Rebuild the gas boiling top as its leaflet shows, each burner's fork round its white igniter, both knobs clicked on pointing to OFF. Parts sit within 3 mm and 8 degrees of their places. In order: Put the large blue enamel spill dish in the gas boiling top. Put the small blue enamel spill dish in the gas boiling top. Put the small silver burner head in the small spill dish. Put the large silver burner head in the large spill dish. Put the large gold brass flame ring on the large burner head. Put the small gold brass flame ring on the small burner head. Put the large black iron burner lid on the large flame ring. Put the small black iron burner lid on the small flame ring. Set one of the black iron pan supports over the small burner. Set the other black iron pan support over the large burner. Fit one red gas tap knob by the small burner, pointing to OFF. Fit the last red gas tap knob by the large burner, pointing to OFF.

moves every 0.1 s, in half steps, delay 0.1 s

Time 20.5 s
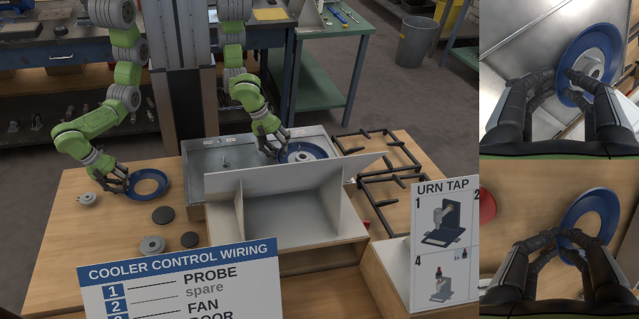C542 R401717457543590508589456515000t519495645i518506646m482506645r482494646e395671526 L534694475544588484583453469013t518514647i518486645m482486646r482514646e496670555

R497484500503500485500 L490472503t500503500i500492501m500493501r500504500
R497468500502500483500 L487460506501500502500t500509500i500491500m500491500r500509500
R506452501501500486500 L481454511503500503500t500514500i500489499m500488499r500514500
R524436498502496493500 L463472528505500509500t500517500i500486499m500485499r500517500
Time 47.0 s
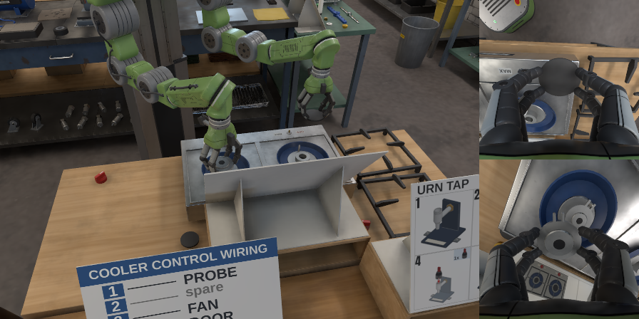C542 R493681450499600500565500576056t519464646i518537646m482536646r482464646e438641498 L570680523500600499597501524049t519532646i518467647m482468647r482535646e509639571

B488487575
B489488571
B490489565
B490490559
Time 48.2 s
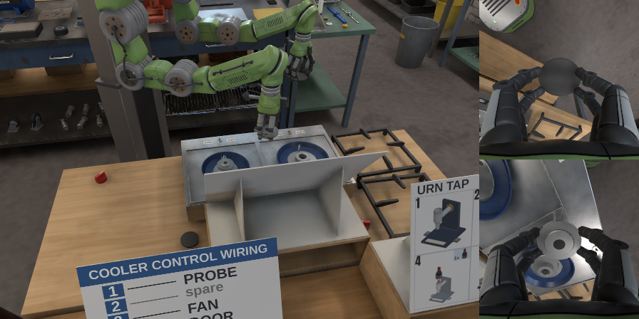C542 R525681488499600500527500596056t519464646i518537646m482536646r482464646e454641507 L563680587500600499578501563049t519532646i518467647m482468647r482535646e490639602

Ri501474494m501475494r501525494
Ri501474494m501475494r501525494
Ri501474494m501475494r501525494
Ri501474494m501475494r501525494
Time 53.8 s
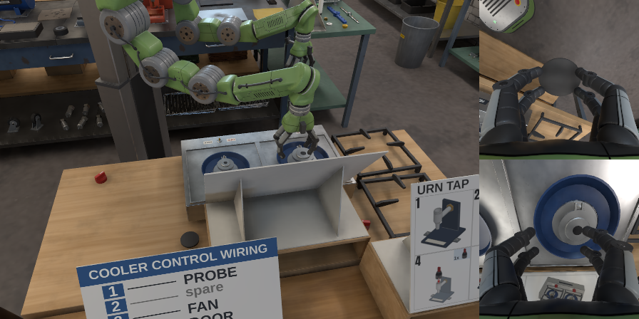C542 R542682463501600501598499519072t519456647i518544646m482545646r482456647e475639493 L563680587500600499578501563049t519532646i518467647m482468647r482535646e490639602

R381508445500496503500
R381508445500494503500
R381510445500494503500
R381510445500494503500
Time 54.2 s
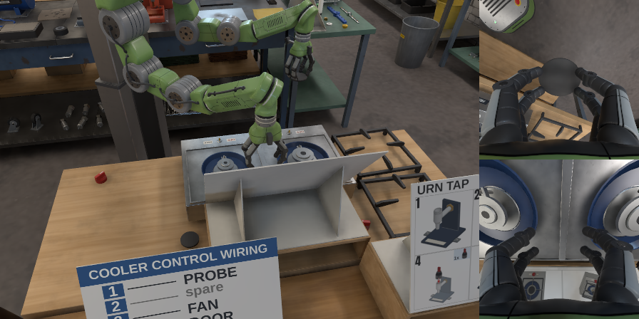C542 R517684451502600500597498523072t519456647i518544646m482545646r482456647e457646491 L563680586500600499578501563049t519532646i518467647m482468647r482535646e490639602

R381510445500494503500
R381510445500494503500
R380510444501496504500
R381510445501496504500
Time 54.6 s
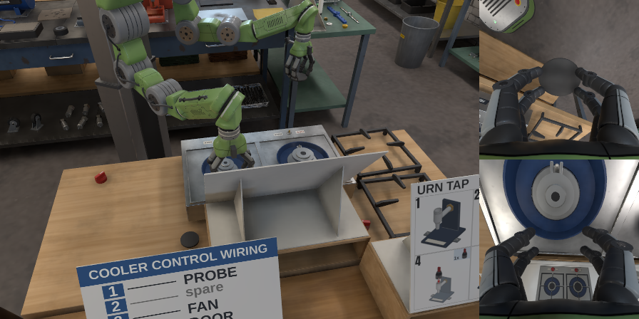C542 R488687438501600501596499527072t519456647i518544646m482545646r482456647e437649491 L563680586500600499578501563049t519532646i518467647m482468647r482535646e490639602

R381510445500494503500
R382510442498494501500
R386512439500494503500
R390514430500494503500
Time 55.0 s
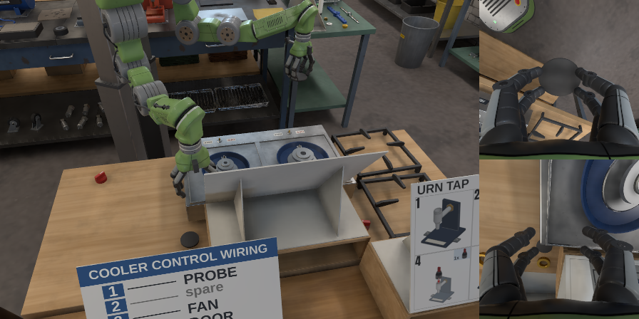C542 R463689426501600501595499532072t519456647i518544646m482545646r482456647e427650490 L563680586500600499578500563049t519532646i518467647m482468647r482535646e491639602

R396518422
R406526415498496501500
R412530410498494501500
R415530407498494501500
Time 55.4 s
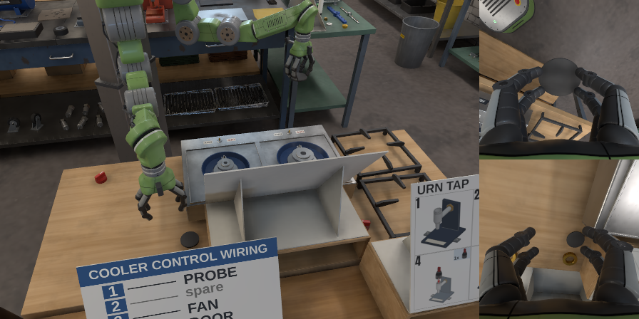C542 R442694407501600502594499535072t519456647i518544646m482545646r482456647e422650479 L563680586500600499578500563049t519532646i518467647m482468647r482535646e491639602

R416530406497494503500
R418530404496496501500
R419530406497496500500
R420528408496496501500
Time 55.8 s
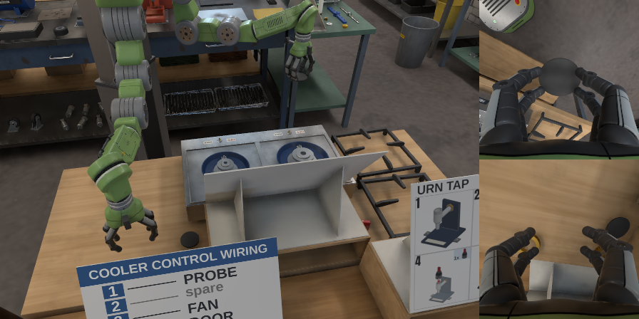C542 R426701389500600502592499538072t519456647i518544646m482545646r482456647e419648467 L563680586500600499578500563049t519532646i518467647m482468647r482535646e491639602

R432524421496496501500
R449516441
R468508464494498499500
R486502486
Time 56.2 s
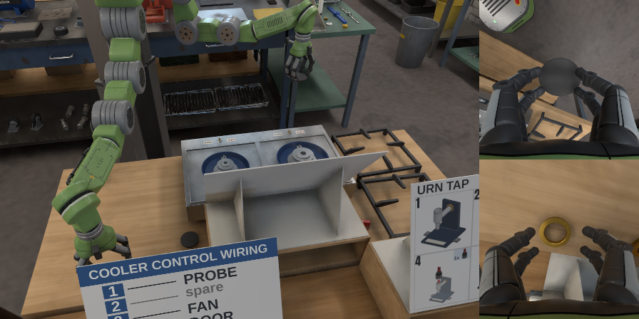C542 R412706373500600502591499541072t519456647i518544646m482545646r482456647e412639450 L563680586500600499578500563049t519532646i518467647m482468647r482535646e491639602

hold
Re502472496
hold
hold
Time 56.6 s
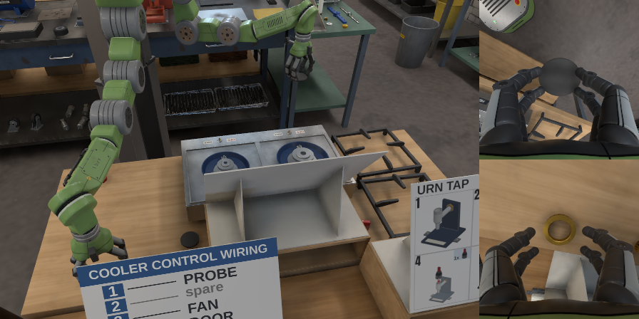C542 R412706373500600500591500541072t519456647i518544646m482545646r482456647e412640450 L563680586500600499578500563049t519532646i518467647m482468647r482535646e491639602

hold
R498498504
hold
hold
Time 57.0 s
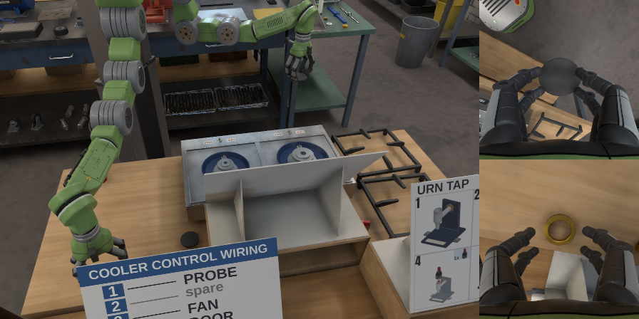C542 R412706373500600500591500541072t519456647i518544646m482545646r482456647e412640450 L563680586500600499578500563049t519532646i518467647m482468647r482535646e491639602

hold
R500518503
R501538504
R501544504
R498540501
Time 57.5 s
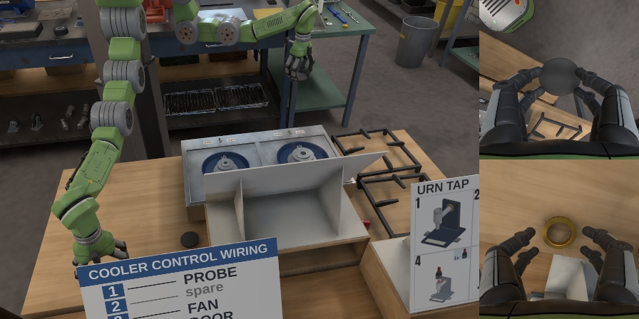C542 R412711373500600500591500541072t519456647i518544646m482545646r482456647e412641450 L563680586500600499578500563049t519532646i518467647m482468647r482535646e491639602

R498528501
R500514503t500503500i500497500m500497500r500503500
R500504503t500505500i500495500m500495500r500505500
R498502504i500495500m500495500
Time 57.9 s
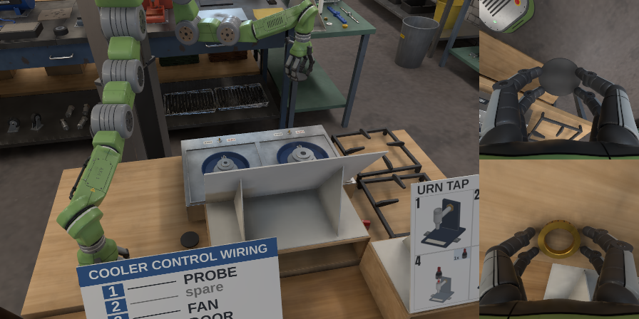C542 R412717373500600500591500541071t519456647i518544646m482544646r482456647e412642449 L563680586500600499578500563049t519532646i518467647m482468647r482535646e491639602

Rt500505500i500495500m500495500r500505500
Rt500505500i500495500m500495500r500505500
Rt500505500i500495500m500495500r500505500
Rt500505500i500495500m500495500r500505500
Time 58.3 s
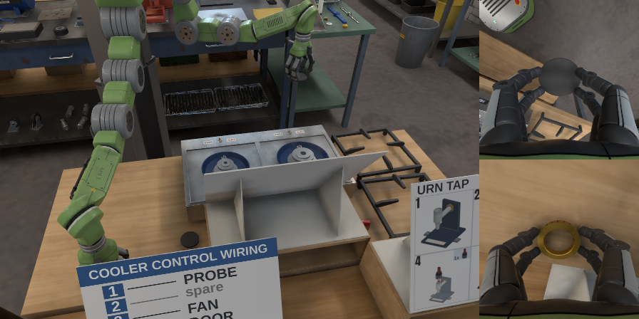C542 R412718373500600500591500541059t519462647i518538646m482539646r482460646e412643449 L563680586500600499578500563049t519532646i518467647m482468647r482535646e491639602

Rt499500500i500495500m500495500r500505500
Rt500499500i500500501m500500501r500505500
R500502503t500504500i500496500m500496500r500504500
Rt500512498i500486498m500486498r500513498
Rt500518496i500477495m500476495r500523495
Rt500519495i500473493m500473493r500526494
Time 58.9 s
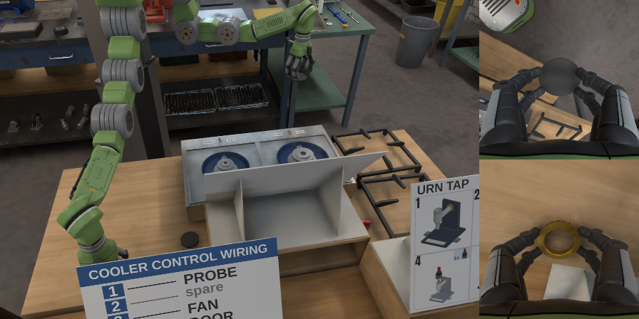C542 R412717373500600500591500541055t519465647i518536647m482537647r482463647e412643449 L563680586500600499578500563049t519532646i518467647m482468647r482535646e491639602

R497498503
R497484503
R498466504
R507450512
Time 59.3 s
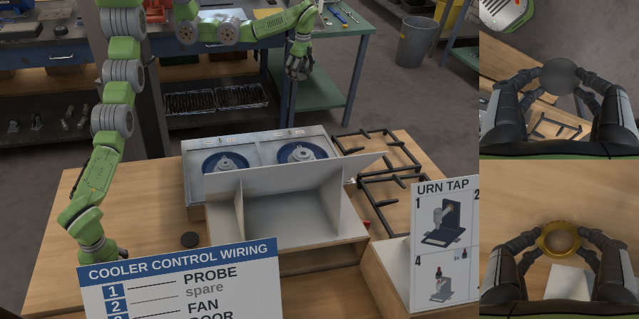C542 R412717373500600500591500541053t519466646i518535646m482536646r482465646e412643449 L563680586500600499578500563049t519532646i518467647m482468647r482535646e491639602

R519448529
R541454552
R560460575
R573462590
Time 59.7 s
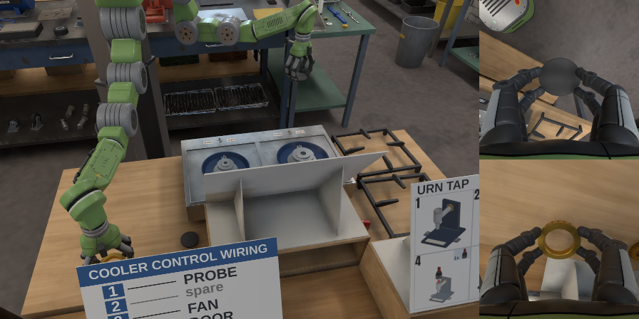C542 R419706381500600499591500541053t519466646i518535646m482536646r482465646e416648461 L563680586500600499578500563049t519532646i518467647m482468647r482535646e491639602

R578462597503498500500
R578462597
R578462597
R579462595
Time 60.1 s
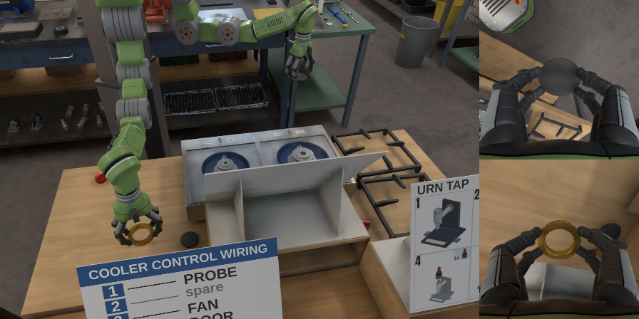C542 R436698401500600499591501542053t519466646i518535646m482536646r482465646e422653478 L563680586500600499578500563049t519532646i518467647m482468647r482535646e491639602

R581462594
R587464589
R595468582
R601474575
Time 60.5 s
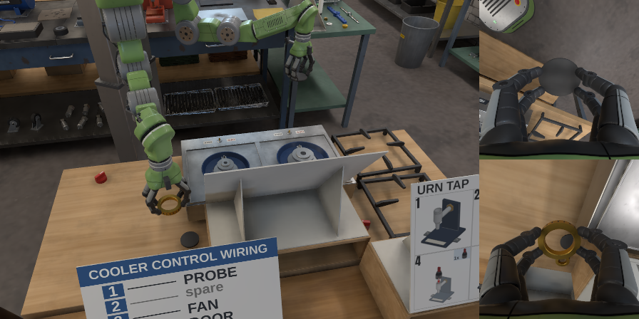C542 R452691418500600499591501542053t519466646i518535646m482536646r482465646e425652487 L563680586500600499578500563049t519532646i518467647m482468647r482535646e491639602

R608480567
R612484560
R615484557
R614484556
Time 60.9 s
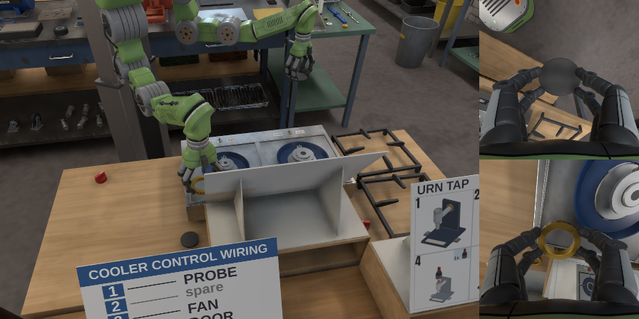C542 R476687433499600500591501542053t519466646i518535646m482536646r482465646e433650491 L563680586500600499578500563049t519532646i518467647m482468647r482535646e491639602

R614484559
R614488559
R615490557
R615490557
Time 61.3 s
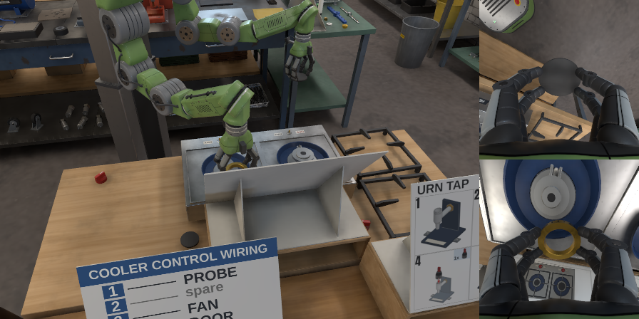C542 R501684445499600500591501542053t519466646i518535646m482536646r482465646e446648491 L563680586500600499578500563049t519532646i518467647m482468647r482535646e490639602

R614492556502498499500
R615492557
R614490556
R610490554
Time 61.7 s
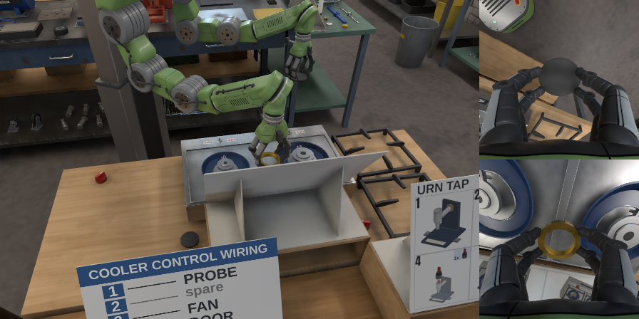C542 R527684456498600501591502542053t519466646i518535646m482536646r482465646e464645491 L563680586500600499578500563049t519532646i518467647m482468647r482535646e490639602

R603490552
R580490543
R551490530
R523492515
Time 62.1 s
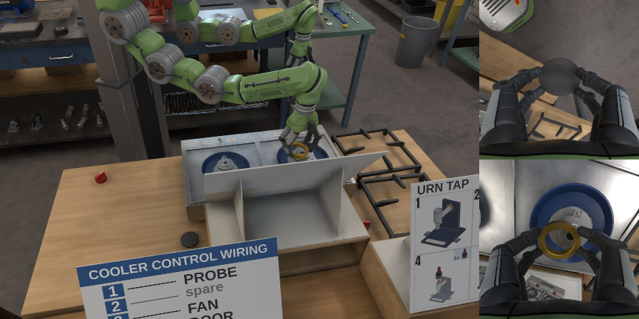C542 R550683467497600501591502542053t519466646i518535646m482536646r482465646e480638493 L564680586500600499578500563049t519532646i518467647m482468647r482535646e490639602

R505494503
hold
R497496500
hold
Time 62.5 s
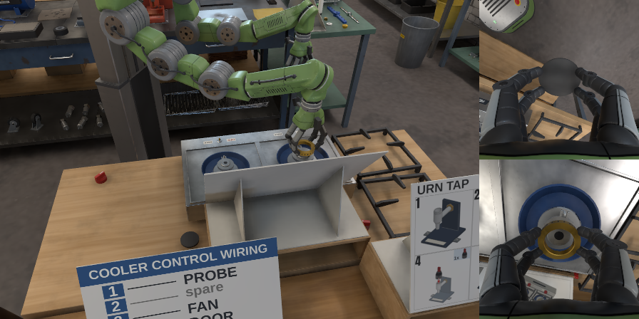C542 R553682468499600501591501542053t519466646i518535646m482536646r482465646e482636493 L563680586500600499578500563049t519532646i518467647m482468647r482535646e490639602

hold
hold
R494496499
hold
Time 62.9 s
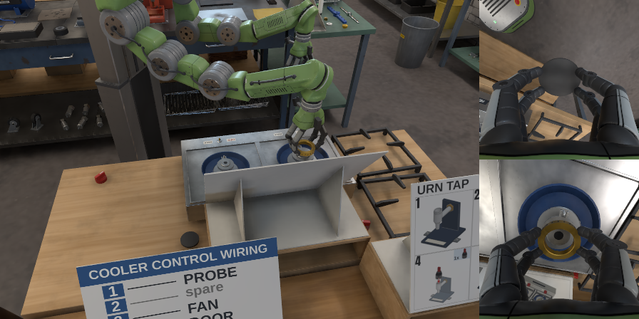C542 R553682468499600501591500542053t519466646i518535646m482536646r482465646e482636494 L563680586500600499578500563049t519532646i518467647m482468647r482535646e490639602

hold
hold
R494508499499500498500
R494518499497500497500
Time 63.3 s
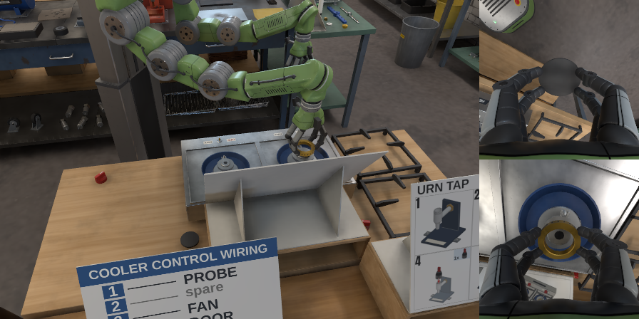C542 R553683468500600500591500542053t519466646i518535646m482536646r482465646e482637494 L563680586500600499578500563049t519532646i518467647m482468647r482535646e490639602

R496518501
R496508501
R496506501
R496506501
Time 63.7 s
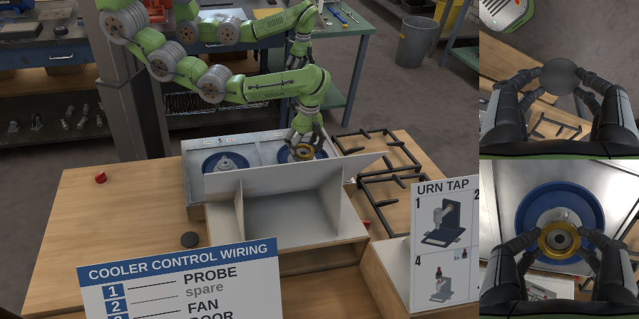C542 R553686468500600500591500542053t519466646i518535646m482536646r482465646e481639494 L563680586500600499578500563049t519532646i518467647m482468647r482535646e490639602

R496504501
R496502501
R497500500
hold
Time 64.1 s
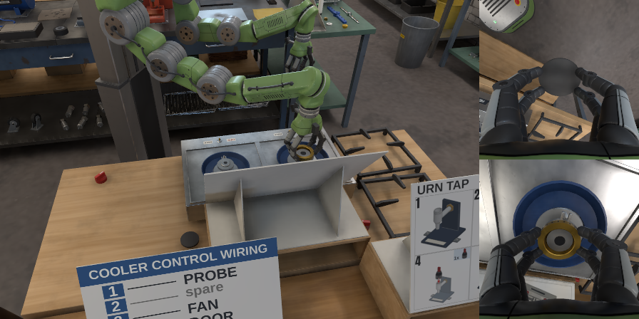C542 R553688468500600500591500542053t519466646i518535646m482535646r482465646e481640494 L563680586500600499578500563049t519532646i518467647m482468647r482535646e490639602

R496498501
hold
R496500501t499513497i500480495m500480495r500519496
Rt500504499i500493499m500493499r500506499
Rt500499500i500501500m500501500r500499500
Rt500499500i500501500m500501500r500499500
Rt500499500i500502500m500502500r500499500
Rt500498500i500502500m500502500r500498500
Rt500494500i500505500m500505500r500495500
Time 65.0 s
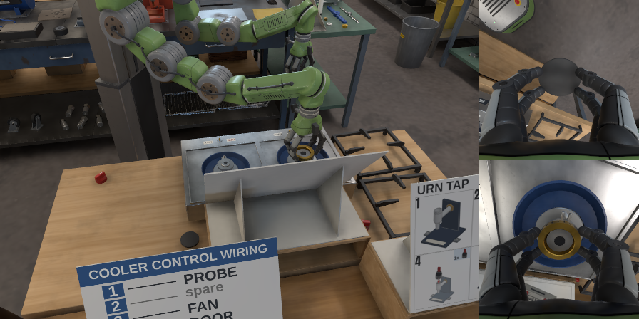C542 R553688468501600500591500542057t519464646i518538646m482538646r482463646e481640494 L563680586500600499578500563049t519532646i518467647m482468647r482535646e490639602

Rt500494500i500505500m500505500r500494500
Ri500503500m500503500r500497500
hold
R497494500
